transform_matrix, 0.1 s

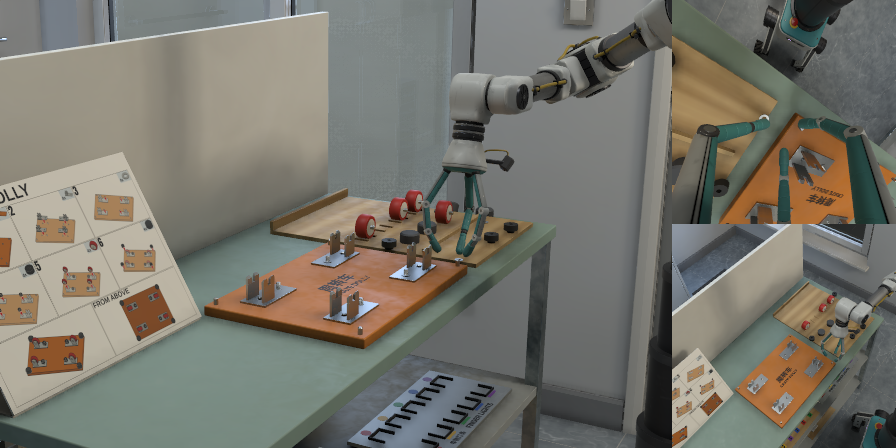R 432 -104 42, 4 27 -96, 17 95 27, 50, tips 0 -31 199, 27 16 200, -27 16 199. Base. Camera 166 1819 636, 24 -93 -27, -97 -25 0
matrix: -0.985 0.167 0.045 0.432 0.173 0.948 0.268 -0.104 0.003 0.272 -0.962 0.042; gripper: 0.050; thumb: 0.000 -0.031 0.199; index: 0.027 0.016 0.200; middle: -0.027 0.016 0.199
base: 0.000 0.000 0.000

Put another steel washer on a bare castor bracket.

matrix: -0.985 0.169 0.045 0.432 0.174 0.948 0.267 -0.104 0.003 0.271 -0.963 0.034; middle: -0.026 0.016 0.199
